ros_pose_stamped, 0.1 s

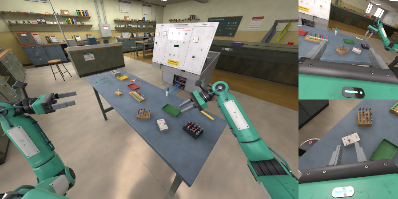R 615 -89 179, -11 75 -66, 97 21 8, 34. L 456 456 290, 66 -75 -7, -73 -66 14, 110. Camera 141 18 565, 80 16 -58, 19 -98 0
right_pose: {position: {x: 0.6146, y: -0.0885, z: 0.1792}, orientation: {x: -0.559, y: -0.719, z: -0.287, w: 0.298}}
right_gripper: {position: 0.0343}
left_pose: {position: {x: 0.4564, y: 0.4565, z: 0.2898}, orientation: {x: 0.686, y: -0.253, z: 0.601, w: 0.322}}
left_gripper: {position: 0.1100}

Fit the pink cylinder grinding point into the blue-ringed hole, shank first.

right_pose: {position: {x: 0.6128, y: -0.0487, z: 0.1481}, orientation: {x: -0.551, y: -0.749, z: -0.242, w: 0.278}}
right_gripper: {position: 0.0313}
left_pose: {position: {x: 0.4565, y: 0.4564, z: 0.2898}, orientation: {x: 0.686, y: -0.254, z: 0.601, w: 0.321}}
